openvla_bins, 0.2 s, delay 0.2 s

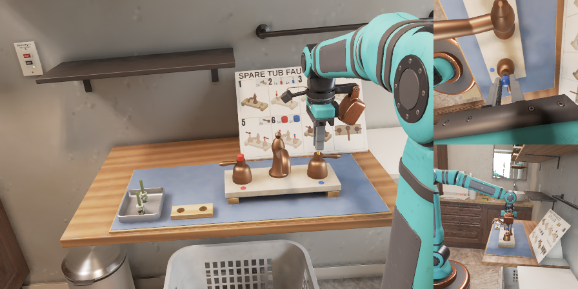R 273 -3 1000, 8 90 43, 1 -44 90, 18. Camera 1364, -9 -90 -44

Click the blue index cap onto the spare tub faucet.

128 132 130 128 128 128 0
